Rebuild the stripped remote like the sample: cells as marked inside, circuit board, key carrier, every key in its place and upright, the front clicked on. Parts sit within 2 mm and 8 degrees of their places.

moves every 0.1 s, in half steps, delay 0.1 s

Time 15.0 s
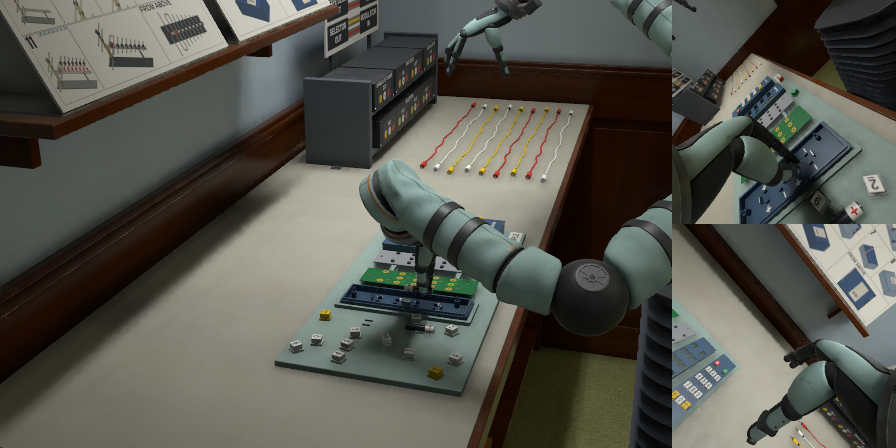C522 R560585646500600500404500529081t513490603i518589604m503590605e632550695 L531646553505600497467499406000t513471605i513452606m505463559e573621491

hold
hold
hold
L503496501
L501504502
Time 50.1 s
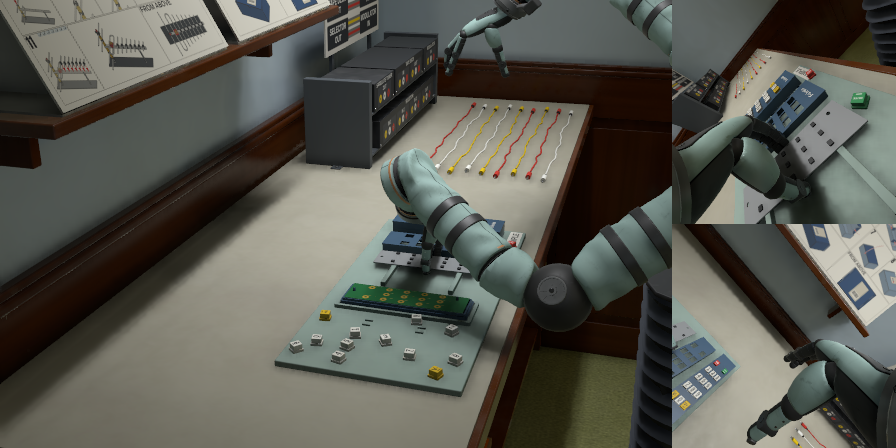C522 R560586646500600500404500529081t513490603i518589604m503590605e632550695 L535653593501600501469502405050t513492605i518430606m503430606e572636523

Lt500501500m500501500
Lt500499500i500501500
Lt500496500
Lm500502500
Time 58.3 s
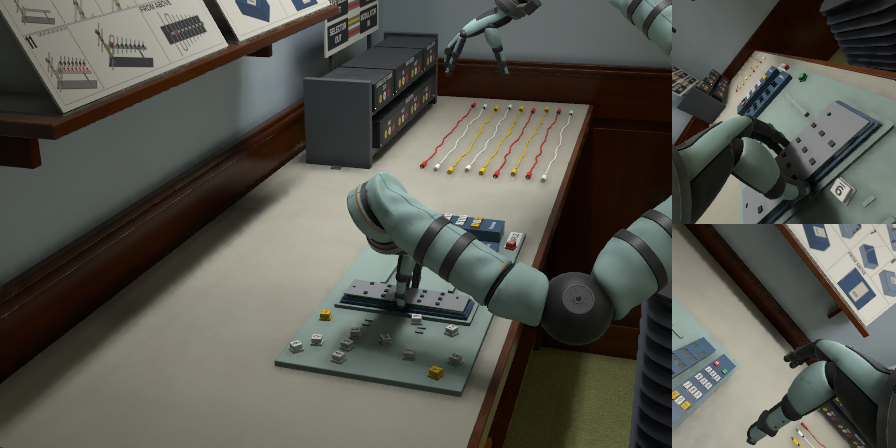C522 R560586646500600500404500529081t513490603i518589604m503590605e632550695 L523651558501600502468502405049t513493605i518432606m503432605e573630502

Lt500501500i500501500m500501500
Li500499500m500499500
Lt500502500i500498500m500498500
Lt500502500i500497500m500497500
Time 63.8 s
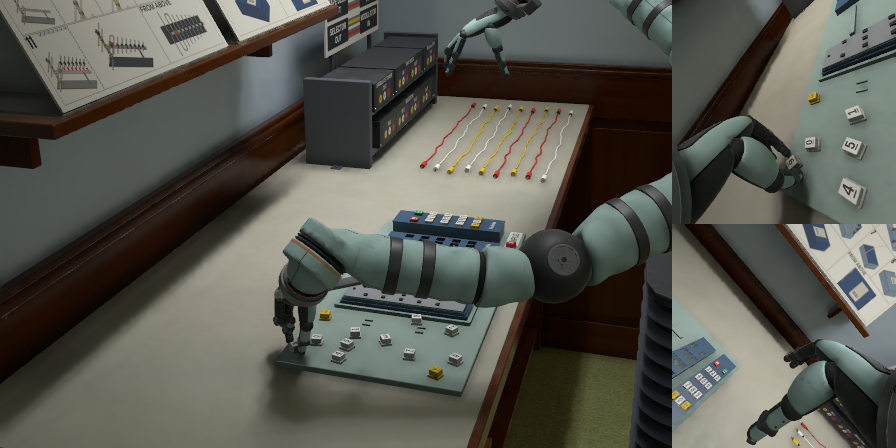C522 R560586646500600500404500529081t513490603i518589604m503590605e632550696 L482653525498600503551503414011t513477604i512444605m505464563e565616504

L504496500t500496500i500505500
Lt500496500i500504500
Lt500496500i500504500
Lt500496500i501505500
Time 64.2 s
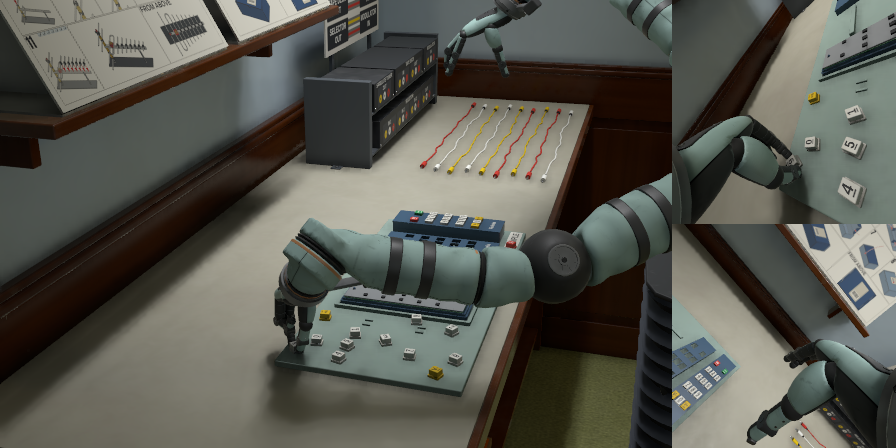C522 R560586646500600500404500529081t513490603i518589604m503590605e632550696 L482653525498600503551503414004t513473604i513449605m505464563e565616504

Lt500498499i500503499m500500499
Lt500496498i501505498m500500498
L504486500m500500497
L504464500t500493498i501506498
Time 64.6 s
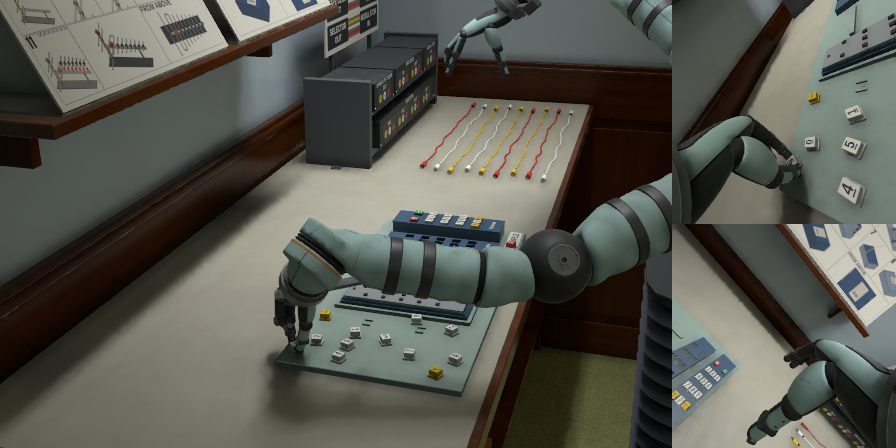C522 R560586646500600500404500529081t513490603i518589604m503590605e632550696 L482652525498600503551503414003t513472604i513450605m505464561e565616503

L510448506500488500500m500500497
L522446518500468500500t501493499
L536460529500450500500e535546463
L546478540502434499500m500500498e542552467
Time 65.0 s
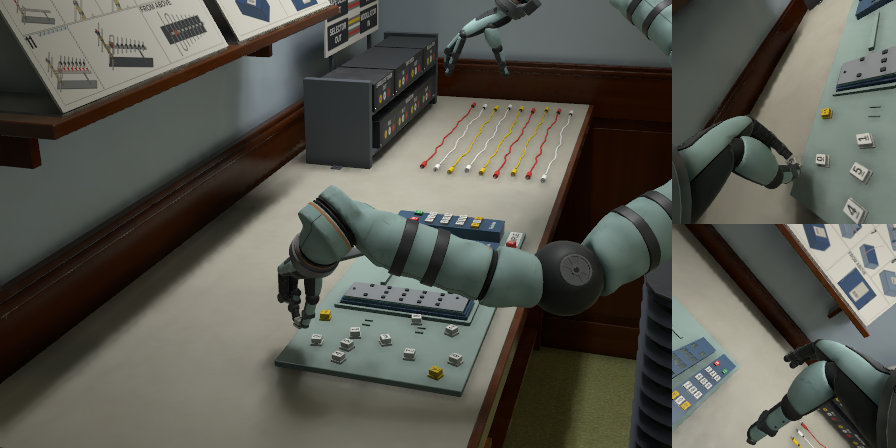C522 R560586646500600500404500529081t513490603i518589604m503590605e632550696 L485643528498600502564503424002t513472604i513450605m505463558e568618499

L550492545502426499500e536544474
L551498546502424499500e526534490
L551498546502424499500e511526510
L550496545500424500500e500522529
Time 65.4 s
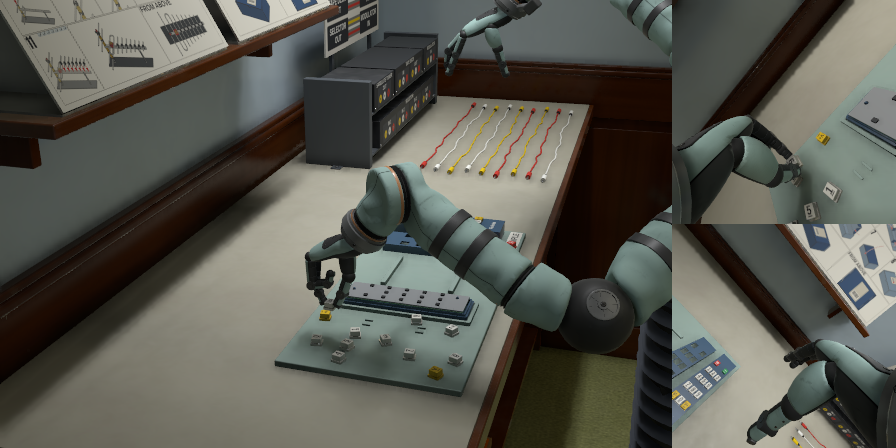C522 R560585646500600500404500529081t513490603i518589604m503590605e632549695 L497642538497600501597503477002t513472605i513450605m505463557e576629493

L550496545500422500500e490524549
L549496545500422500500e484528572
L549498547499422498500e487538602
L549496545499422498500e502552641
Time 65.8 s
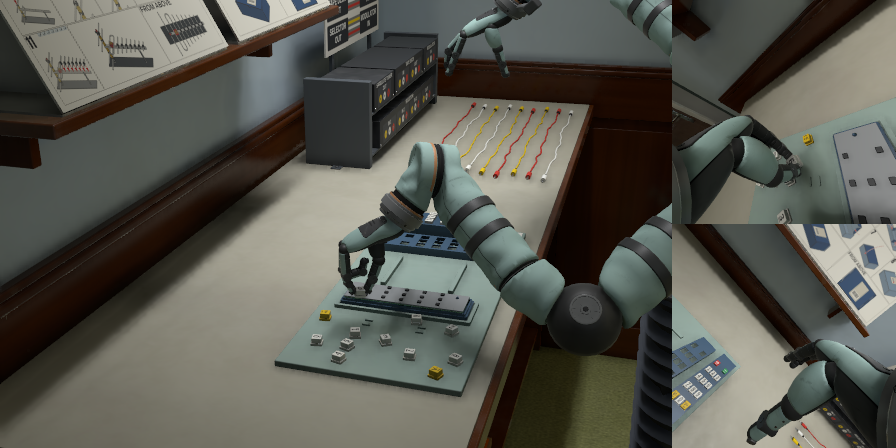C522 R560586646500600500404500529081t513490603i518589604m503590605e632550695 L508642547497600499594503535002t513472605i513450605m505463557e575636508

L541492543500432500500e529562688
L535496536497444499500e544546688
L535502532496452497500e542516651
L534502528496454497500e535494619
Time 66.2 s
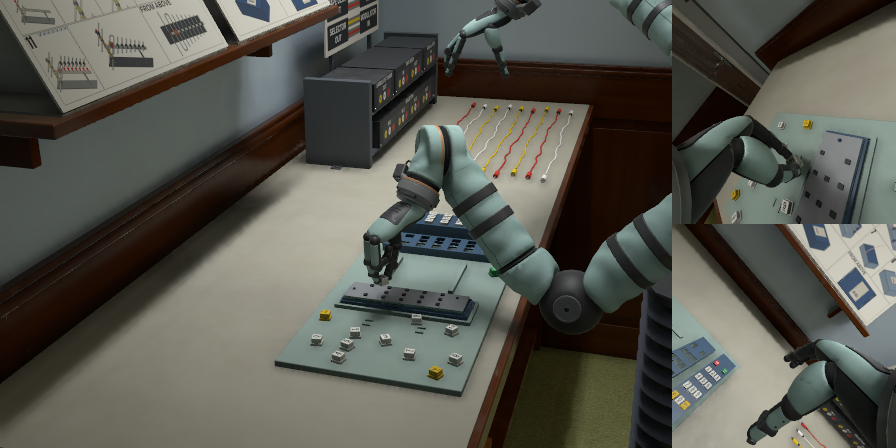C522 R560586646500600500404500529081t513490603i518589604m503590605e632550695 L515641554496600499571503570002t513472605i513450605m505463557e581645537

L537500531498446496500e534478612
L539502535498442496500e535468605
L530512530496456497500
L519520520496476497500
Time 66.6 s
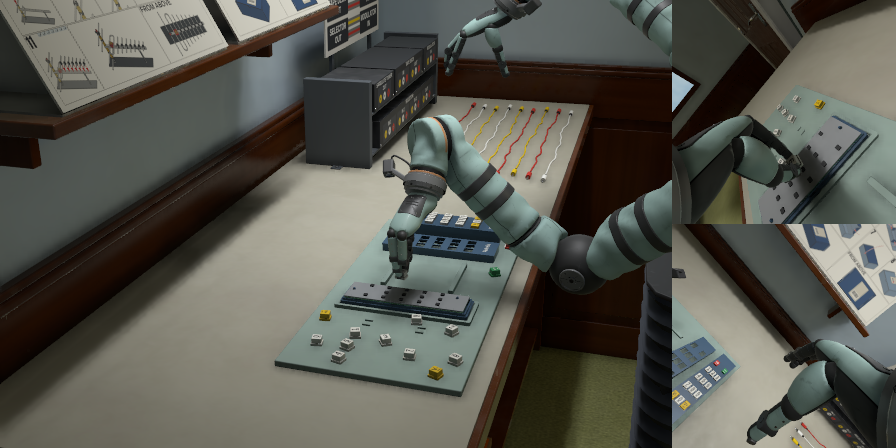C522 R560586646500600500404500529081t513490603i518589604m503590605e632549695 L522642560498600498538502592002t513472605i513450605m505463557e590642562

L509514509499490498500
hold
hold
hold
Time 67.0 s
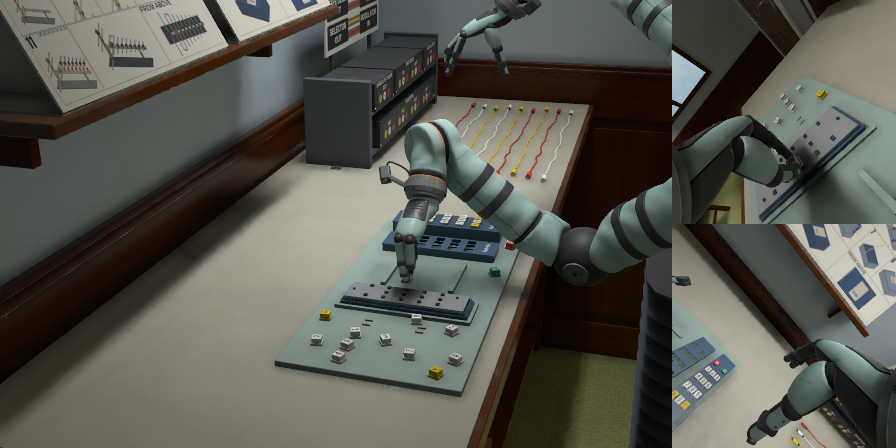C522 R560586646500600500404500529081t513490603i518589604m503590605e632549695 L524645562499600497531503595002t513472605i513450605m505463557e592641566

hold
hold
L500498496
L500500496
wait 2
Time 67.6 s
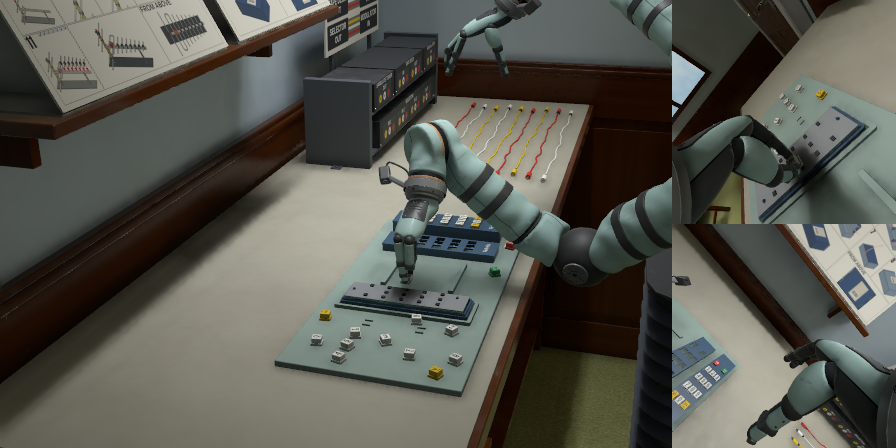C522 R560586646500600500404500529081t513490603i518589604m503590605e632549695 L524645562500600497532503595002t513472605i513450605m505463557e592641566

hold
L502504499500502500500
L502512499500506500500
L502512499
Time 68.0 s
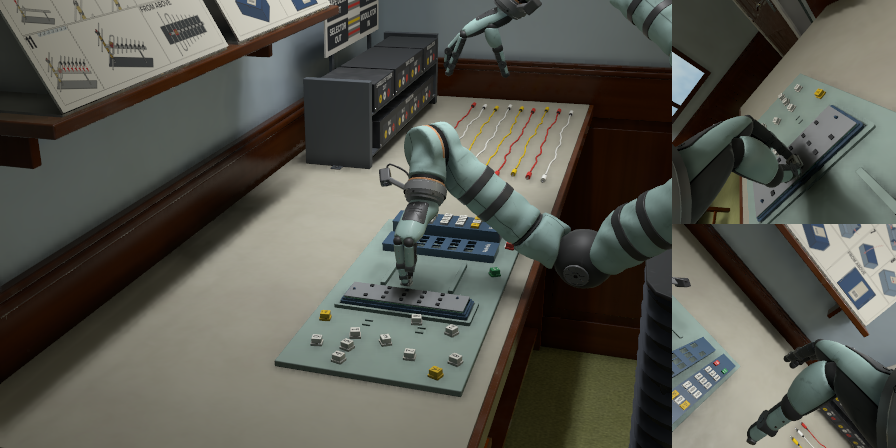C522 R560586646500600500404500529081t513490603i518589604m503590605e632549695 L524646562500600497533503594002t513472605i513450605m505463557e592641566

L501510497
L501506497
hold
hold
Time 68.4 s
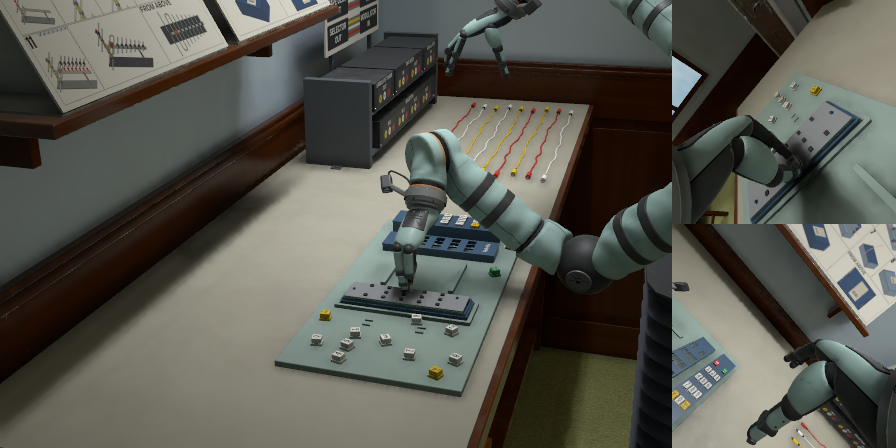C522 R560586646500600500404500529081t513490603i518589604m503590605e632549695 L524649562500600497534503594002t513472605i513450605m505463557e593643564

Lt501495498i501504499m500500499
Lt500498500i500501500
Lt500501500i500499500m500500501
L502494499t500502500i500499500m500500501
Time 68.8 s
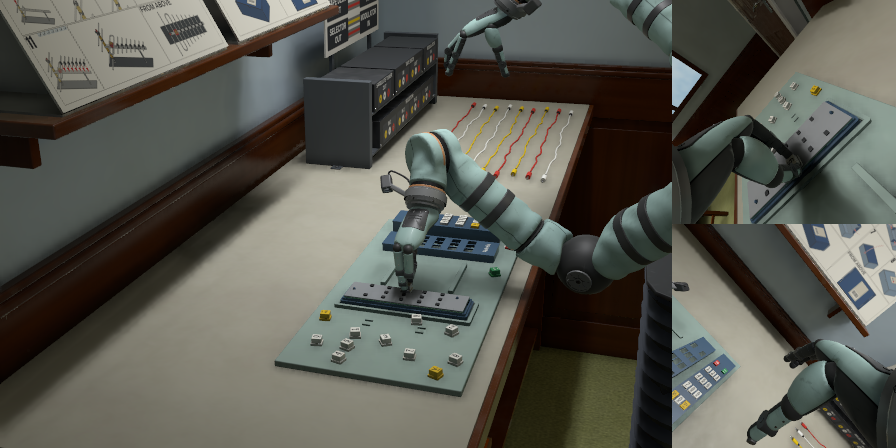C522 R560586646500600500404500529081t513490603i518589604m503590605e632549695 L524649562500600497534503594003t513472605i513449606m506463556e593643564

L504488498t500502500i500498500
L503480496t500503500i500498500
L504472489t500504500i499496500
L507470479500504500500m500500502
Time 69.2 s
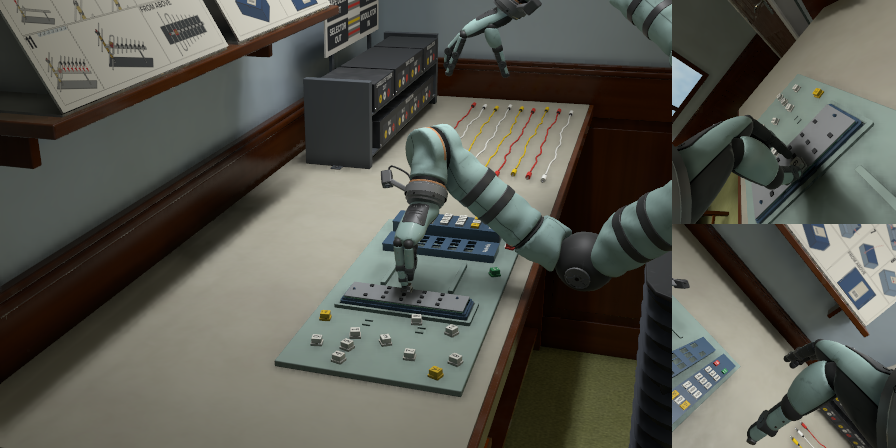C522 R560586646500600500404500529081t513490603i518589604m503590605e632549695 L524646562499600497534503594007t513475605i513447605m506463557e593642565

L514478451498512501500
L522490421498518501500i500499500m500499503
L527496400500522500500m500500502
L530498392500522500500
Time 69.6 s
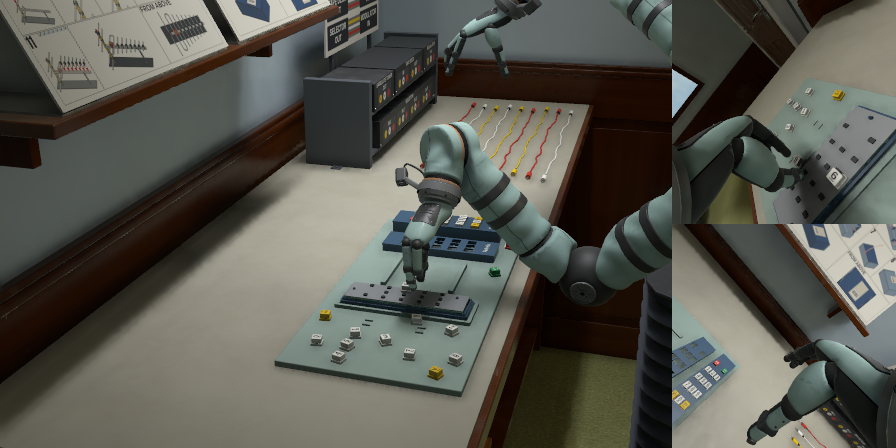C522 R560586647500600500404500529081t513490603i518589604m503590605e632549696 L527642549499600497544504590011t513477605i513444605m506463559e593646560

L532498391500522500500m500500502
L531496394499524498500
L527496400499522498500e510524442
L524500413500518500500
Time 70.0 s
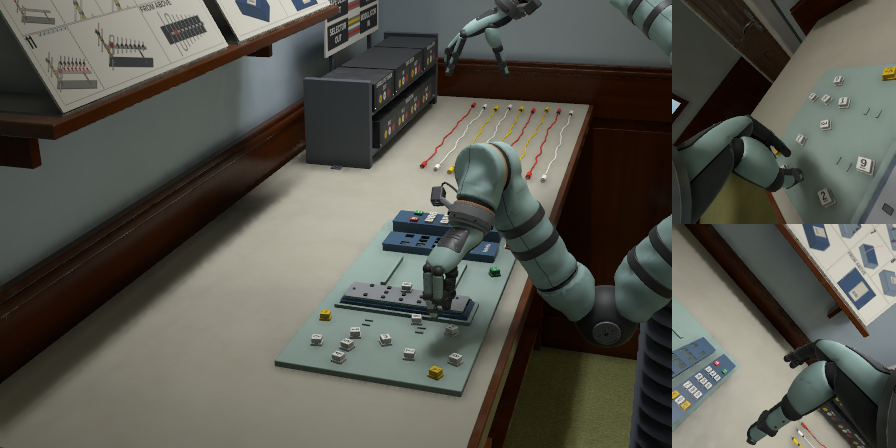C522 R560586646500600500404500529081t513490603i518589604m503590605e632549696 L533642525498600497559503580011t513477605i513444605m506463561e596655544

L519510442500512500500
L510520471
L506528488500502500500
L503534496
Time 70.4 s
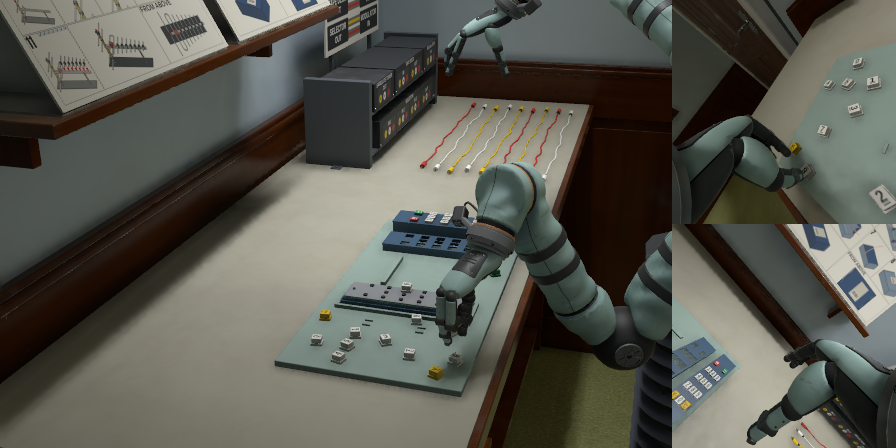C522 R560586646500600500404500529081t513490603i518589604m503590605e632550696 L536646514498600498565503576011t513477605i513444605m506463562e599659534

L502532499
L502526499
L502514499
hold
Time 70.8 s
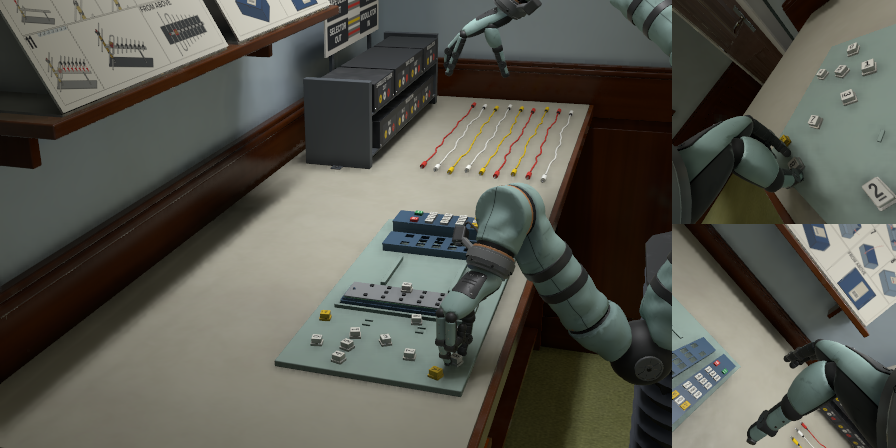C522 R560586646500600500404500529081t513490603i518589604m503590605e632550695 L536653514498600498566503575011t513477605i513444605m506463562e605662529

L503498501500500500500
hold
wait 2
Lt500494500i500506500
L500496500
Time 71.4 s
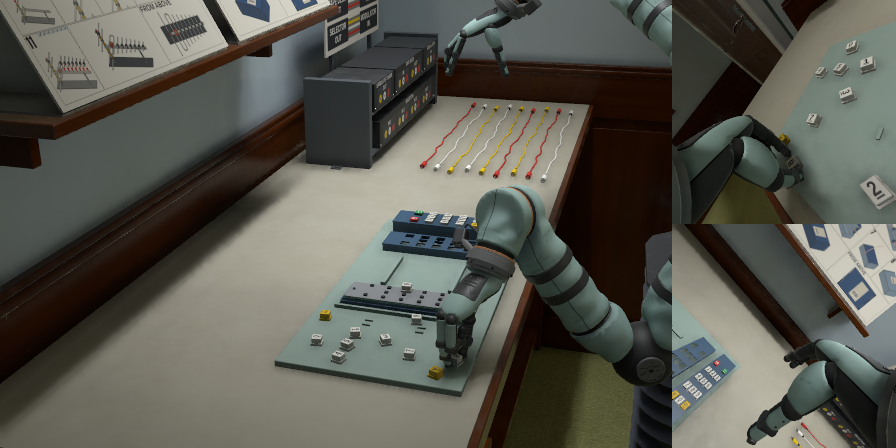C522 R560586646500600500404500529081t513490603i518589604m503590605e632550695 L536653514498600498566503575011t513477605i513444606m506463562e605662529

Li501506500
Lt500495500i501506500
Lt500498499i501503499
Lt501494498i501506498m500500499
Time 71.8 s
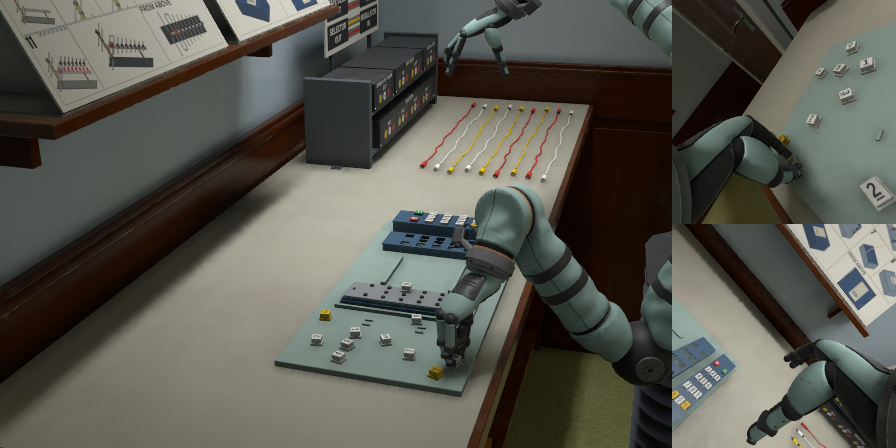C522 R560586646500600500404500529081t513490603i518589604m503590605e632550695 L536653514498600498566503575004t513473605i513450606m506463562e605662529

Lm500500497
Lt501492498i501507498
L502484499t500493498m500500497
L502462499m500500497
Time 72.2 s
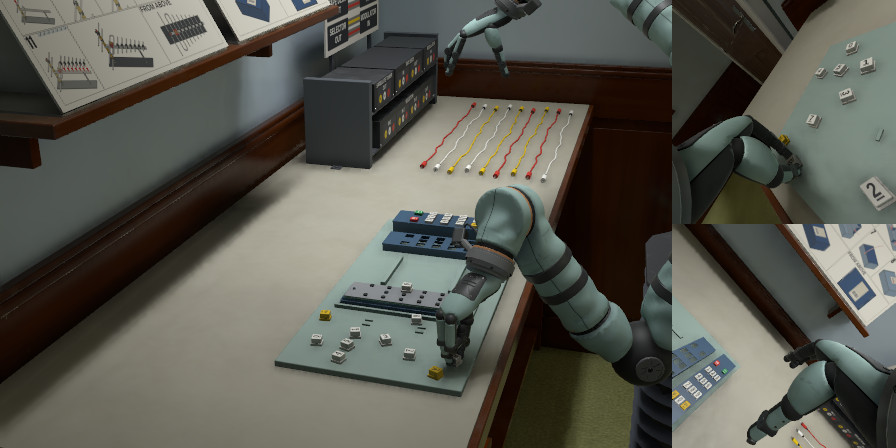C522 R560586646500600500404500529081t513490603i518589604m503590605e632550695 L536653514498600498566503575003t513472605i514450606m506463559e604661530

L501448506500514500500e468484517
L498448519498538501500
L496462529498558501500
L495482536500572500500
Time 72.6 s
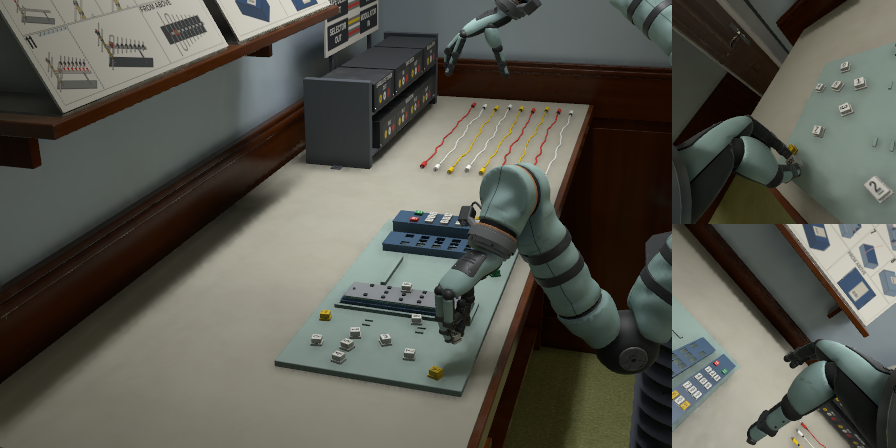C522 R560586646500600500404500529081t513490603i518589604m503590605e632549695 L536644517497600498575504566003t513472604i514450606m506463557e600659532

L495494540502580499500e500502471
L493498541502582499500e500502453
L492498539500582500500e497496419
L495498540502582499500e492490410
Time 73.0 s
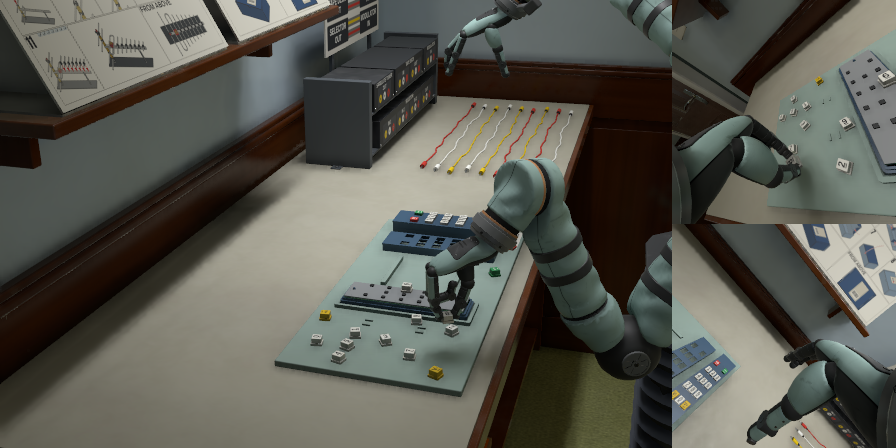C522 R560586646500600500404500529081t513490603i518589604m503590605e632550695 L534642525497600499599503513003t513472604i514450606m506463557e599659527

L495498540504582498500e490482414
L495498540504582500500e483480442
L495498540504582500500t502494499m500500499e477476458
L493498541502582499500e471472467
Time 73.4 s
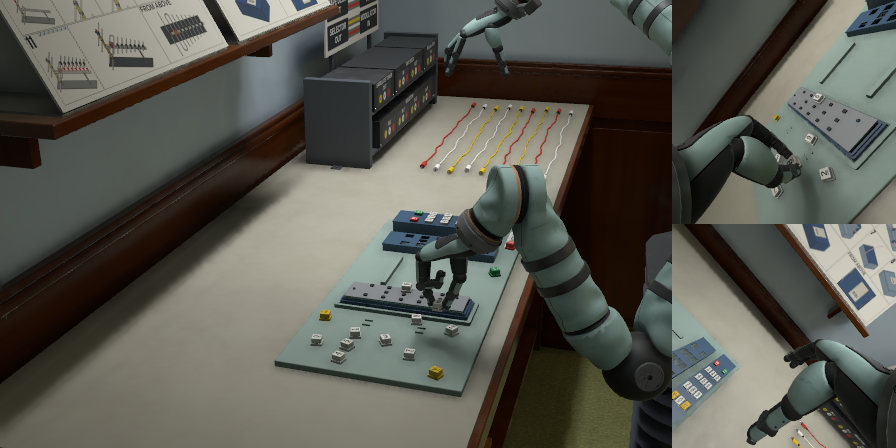C522 R560586646500600500404500529081t513490603i518589604m503590605e632550696 L532642536497600501584503446003t513472604i514450606m506463557e595654508

L493496541502582499500e464470486
L493496541504582498500e458470500
L494498543502582499500e454462493
L494498543502580499500e452454492
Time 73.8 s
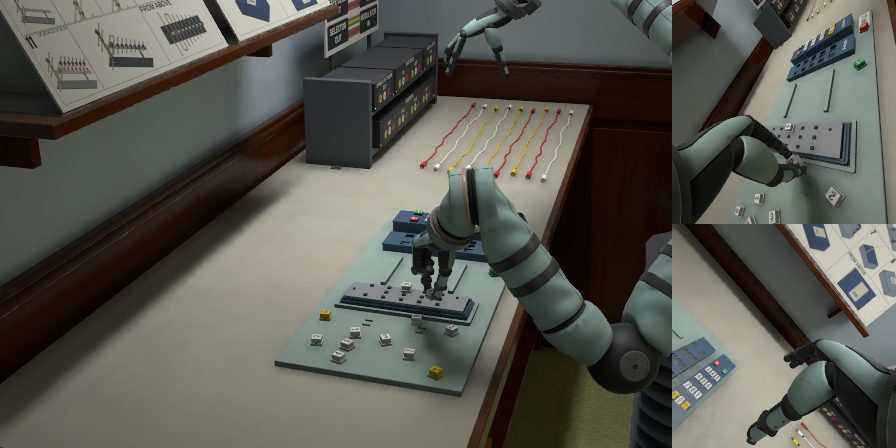C522 R560586646500600500404500529081t513490603i518589604m503590605e632550695 L530642545499600502537503407003t514472605i514451606m506463556e586647505

L495496540502580499500e449446496
L494496538503578501500e447444501
L495504531503562501500e458452505
L498516519500538500500e476474509
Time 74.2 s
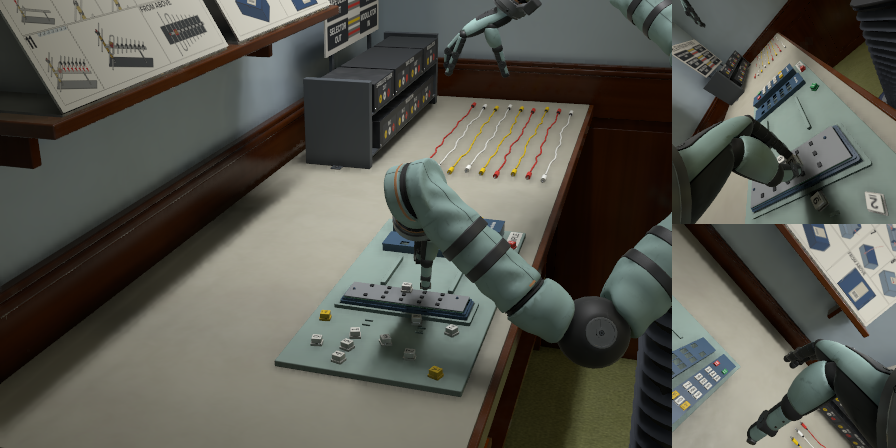C522 R560586646500600500404500529081t513490603i518589604m503590605e632550695 L529642553501600503484503401003t514472605i514451606m506463556e578638504

L501514511500520500500
L502506504
hold
hold
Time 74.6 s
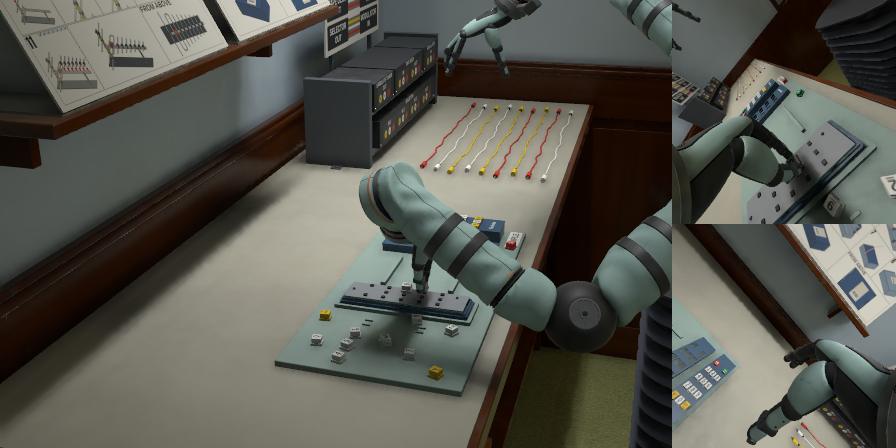C522 R560586646500600500404500529081t513490603i518589604m503590605e632549695 L528645556502600503465504406003t514472605i514451606m506463556e575634505

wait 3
L503496501
hold
L503496501
hold
hold
L503504501500504500500
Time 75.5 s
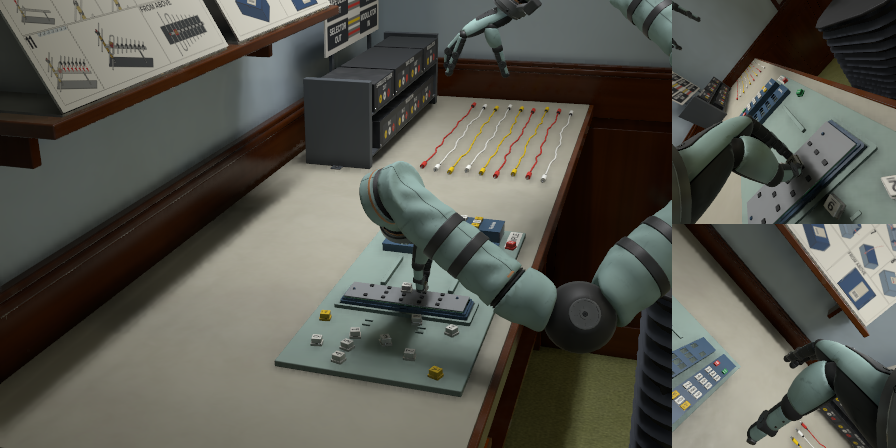C522 R560586646500600500404500529081t513490603i518589604m503590605e632549695 L528645556502600503465504406003t514472605i514451606m506463556e575634505

L503510501500506500500e498500501
L503512501500504500500e499498498
L503510501e501500497
L502504499
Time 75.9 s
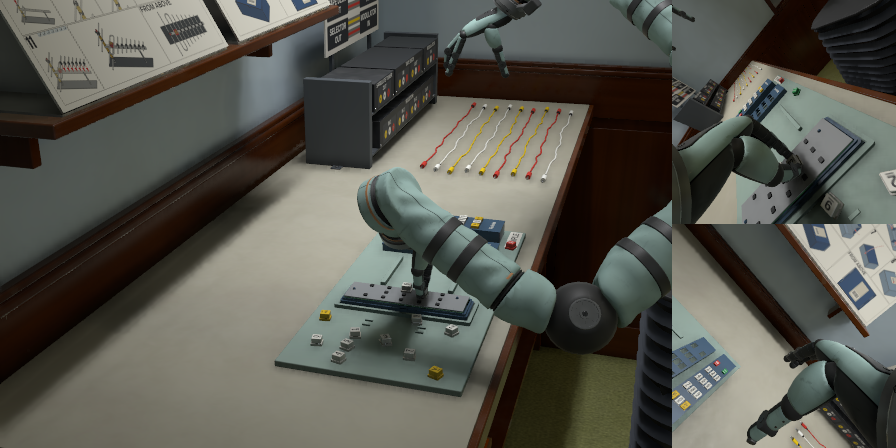C522 R560586646500600500404500529081t513490603i518589604m503590605e632549695 L528648556502600503462504407003t514472605i514451606m506463556e575634504

hold
hold
hold
L503498501t500497499i500503499
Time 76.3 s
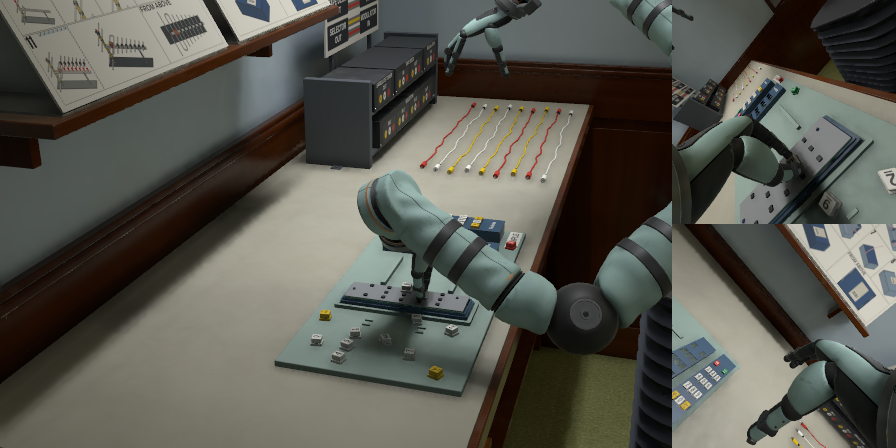C522 R560586646500600500404500529081t513490603i518589604m503590605e632550695 L528649556502600503462504407003t514472605i514451606m506463556e575634504

Lt500499500i500501500
Lt500501500i500499500
L502494499t500502500i500499500
L502488499t500503500i500498500
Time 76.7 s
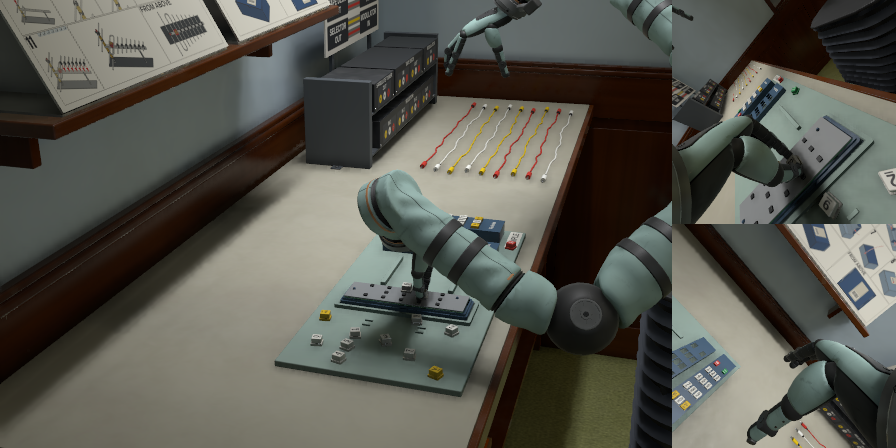C522 R560586646500600500404500529081t513490603i518589604m503590605e632550696 L528648556502600503462504407005t514473605i513449606m506463556e575634504

L502480499t500503500i500497500
L502470495500496500500t500505500i500495500m500500502
L502468486500490500500t499503499i499496499m500501503
L504478462500472500500m500501504
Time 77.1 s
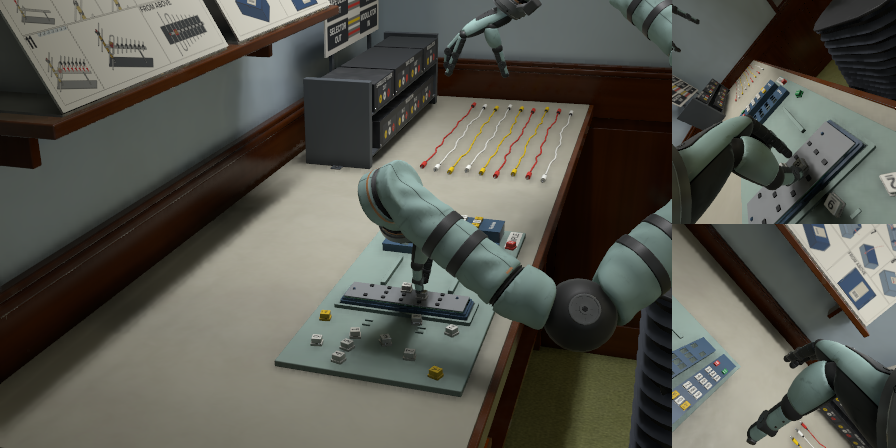C522 R560586646500600500404500529081t513490603i518589604m503590605e632550695 L528644555502600503465503407010t514477605i513446606m506463557e574632502

L504490440500454500500m500501503e537520458
L504496420500442500500m500500503e550528452
L503496410500434500500e557528448
L503496405500430500500e560524449
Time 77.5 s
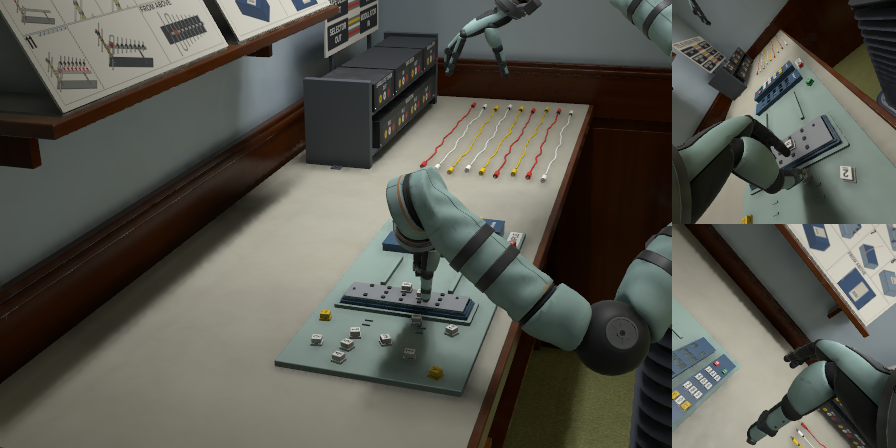C522 R560586646500600500404500529081t513490603i518589604m503590605e632549696 L529642541500600503501503400011t513478604i513444605m506464561e581635493

L503498405500430500500m499499501e561520455
L503498405500432500500e558518463
L505496409498432501500e552514470
L504496420497440499500m500500501e542512477
